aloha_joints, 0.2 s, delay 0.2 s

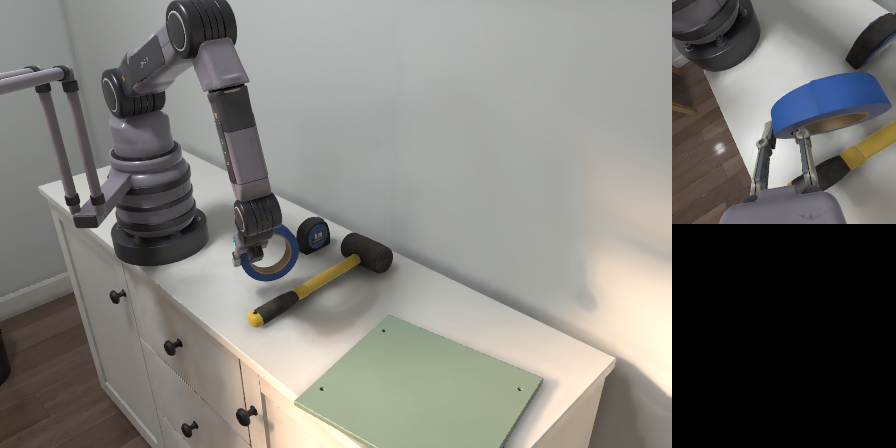R joints 49 59 104 13 56 5, 230 -208 85, -27 59 -76, 91 42 0, 19. Camera 441 -1123 644, -4 88 -47, 100 3 -3
[0.854, 1.037, 1.820, 0.222, 0.983, 0.094, 0.21]

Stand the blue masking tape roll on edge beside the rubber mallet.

[0.906, 1.086, 1.778, 0.305, 1.050, 0.118, 0.00]
